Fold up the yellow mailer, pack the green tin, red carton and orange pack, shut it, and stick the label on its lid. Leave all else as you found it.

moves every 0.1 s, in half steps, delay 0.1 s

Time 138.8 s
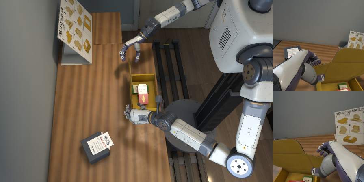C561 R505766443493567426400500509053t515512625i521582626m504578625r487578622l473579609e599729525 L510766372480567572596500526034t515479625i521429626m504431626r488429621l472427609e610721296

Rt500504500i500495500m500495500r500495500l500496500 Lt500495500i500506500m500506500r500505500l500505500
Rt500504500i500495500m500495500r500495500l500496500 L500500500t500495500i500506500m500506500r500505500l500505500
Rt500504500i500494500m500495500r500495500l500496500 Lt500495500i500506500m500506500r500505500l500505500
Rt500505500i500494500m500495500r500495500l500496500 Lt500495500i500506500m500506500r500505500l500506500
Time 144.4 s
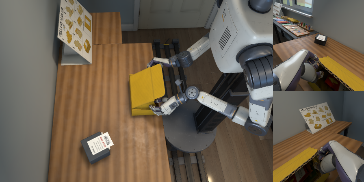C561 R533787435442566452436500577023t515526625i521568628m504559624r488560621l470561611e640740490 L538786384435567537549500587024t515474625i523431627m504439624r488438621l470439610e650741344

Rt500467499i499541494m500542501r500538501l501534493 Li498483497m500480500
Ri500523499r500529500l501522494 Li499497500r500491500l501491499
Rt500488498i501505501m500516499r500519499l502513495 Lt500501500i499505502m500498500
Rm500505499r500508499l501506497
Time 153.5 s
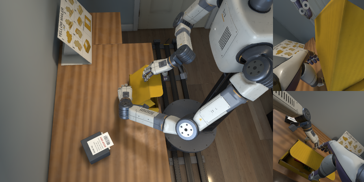C561 R538759410489599499401489492085t515498625i521596626m504599625r488600622l473595607e579741491 L503799402499596528503528404060t515491625i521416625m504416625r488415622l472413609e567727332

R467474497498500514500t500506500i500494500m500489500r500489500l500496501
R458500496498500510500i500494500m500495500r500496500l500498500
R473520498500500504500i500498500m500501500r500495500
R494532500t500506500i500496500m500501500
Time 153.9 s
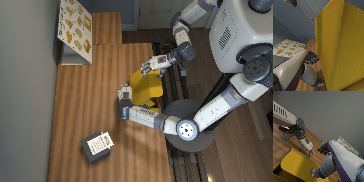C561 R531752409478598498403478492063t515508624i521586625m504586625r488588622l473585610e574740490 L503799402499596528503528404060t515491625i521416625m504416625r488415622l472413609e567728332

R513540501t500499500i500499500
R521546502t500505500i500496500m500497500
R523548503t500498500i500501500m500497500e521504517
R520548504e517502516
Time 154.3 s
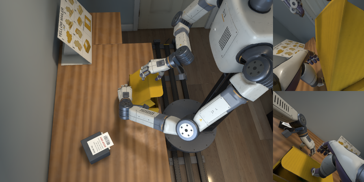C561 R532760409477597498403477492060t515511624i521583625m504587625r488585621l474584611e578741492 L503799402499596528503528404060t515491625i521416625m504416625r488415622l472413609e567728332

R513548501500500496500t500497500
R504548500500500494500t500497500
R496546500501500492500
R489546500501500492500
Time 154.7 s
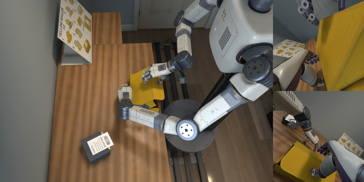C561 R535770409480598498402480492062t515508624i521584625m504585625r488585621l474584611e581741494 L503799402499596528503528404060t515491625i521416625m504416625r488415622l472413609e567728332

R478542500500500489500t500502500
R473536498500500489500
R468530498500500489500t500505500e479494494
R473528498501500492500t499507500
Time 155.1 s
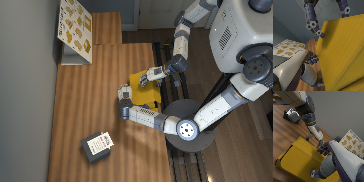C561 R532778409487599499401487491066t515504624i521585625m504585625r488585621l474584611e580741493 L503799402499596528504528404060t515491625i521416625m504416625r488415622l472413609e567728332

R489528500500500506500t499510500
R508528501498500521500t500511500
R512518503498500521500t500512500
R506508502t501508501i500499500r500496500l499503499
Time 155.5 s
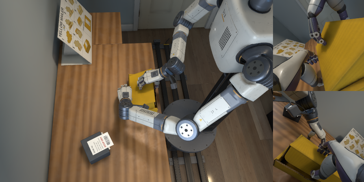C561 R530784409485599499401485492066t514505624i521585625m504585625r488585621l474584611e581741494 L503799402499596528504528404061t515491625i520416625m504416625r488415622l472413609e567728332

Rt500507501i500495501m500497500r500494500l499497499 Li502500500
Rt500509500i500493500m500495499
hold
Rt500508500i500497500m500497500
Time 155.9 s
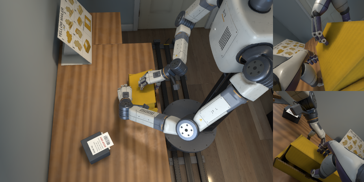C561 R531785409481598498402481492063t515507624i521583626m504585625r488580622l473581610e582742494 L503799402499596528504528404061t515491625i521415625m504416625r488415622l472413609e567728332

hold
Rm500499500
R500504500501500503500t500504500i500498500 Lt500493500i501509500m500508500r500508500l500508500
R504510502500502511500t500501500i500499500m500499500 Lt500489500i500512500m500512500r500512500l500512500
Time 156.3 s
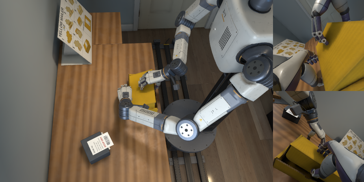C561 R531785409480598498402480492061t515508624i521583626m504584625r488579622l473581610e582742494 L503799402499596528504528404060t515491625i521416625m504416625r488415622l472413609e567728332

R508516501498502514500t500498500i500501500m500502500r500502500l500502500 Lt500489500i500512500m500512500r500512500l500511500
R516516502499502502500t500497500i500504500m500504500r500504500l500503500 Lt500491500i500505500m500505500r500505500l500504500
R517514505501500487500t500495500i500508500m500507500r500510500l500506500 Lt500497500i501505500m500504500r500504500l500503500
R514514503502500475500t500496500i500508500m500507500r500510500l501508499 Lt500497500i501505500m500502500r500502500
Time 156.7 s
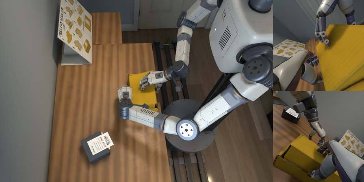C561 R533787409477597498403477493070t515503624i521587626m504588625r488583622l473583610e585742494 L503798402499596528504528404038t515479625i520424625m504428625r488427622l472425609e567728332

R511520505503500471500t500497500i500506499m500506500r500510500 L492498493
R507520503502500473500t500499500i500504499r500505500l500505499e485498494 L468482478t500495499i500503500
R506520502502500479500t500501500m499502501l499504499 L443460460t500499500i500503500
R502516501502500486500i500499500m499499501 L427436436e456454486
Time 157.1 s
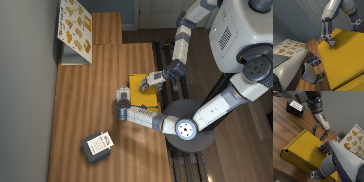C561 R536790410494600499400494492080t515500624i521595625m505596624r488593622l473592608e583742494 L499796399499596528504528404032t515475624i521428626m504430625r488429622l472427609e566727332

R502508501 L428424417
R502494501500502496500i500498501m498497501 L445424413t500501500
R502478501m498497501 L468434420
R500446500501500498500m499497500 L488448435499496502500
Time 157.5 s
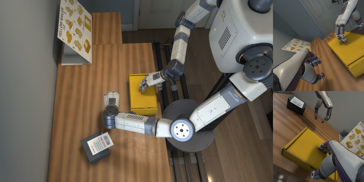C561 R536791410499600499400499493078t514501624i521593625m503594625r488593622l472594608e583742493 L486781383499596528503528404032t515477625i521430626m504430625r488429622l472427609e558717328

R499422502501496498500i500499500m501498500 L500458442501490503500
R496420509500488500500m501499500e472484517 L507466447504484506500
R491430518500478500500m501500500 L507468447505476509500
R486436529502468501500 L508470449506470511500e563498430
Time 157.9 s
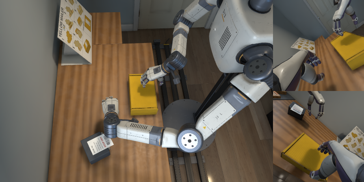C561 R536776411499600500401499487076t515501624i521592625m504592626r488593622l472594608e579741495 L486772370493595529511530405032t515477625i521430626m504430625r488429622l472427609e563714317

R482438538500458500500 L509472450508464512500
R478442549500448500500 L511476453509456515500
R473446556501438498500 L509478456510450517500
R469450567501426498500 L510478459511444520500
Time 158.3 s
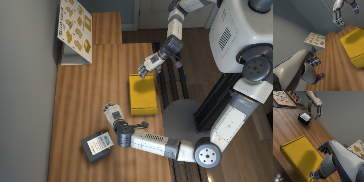C561 R532764420499600500410499456076t515501624i521592625m504592625r488593622l472594608e572732509 L487767360476592530534537413032t515477625i521430626m504430625r488429622l472427609e577715303

R469456567500428500500 L508480464511446520500
R476470549498450499500e484414571 L507488477509462515500
R487486527498470499500 L502494490505478509500
R491494516500480500500 L500500494502486505500
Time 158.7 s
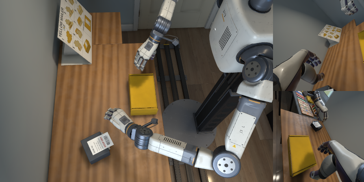C561 R527756431499600500437500422076t515501624i521592625m504592625r488593622l472594608e567712528 L488763354457587525554547431032t515477625i521430626m504430625r488429622l472427609e593715295

R490496515500482500500 L500500494502488505500
R491496516501484498500 L502498494502486505500e507488488
R492494519500484500500 L502496496502486505500
R493494517500482500500 L502498494503486503500
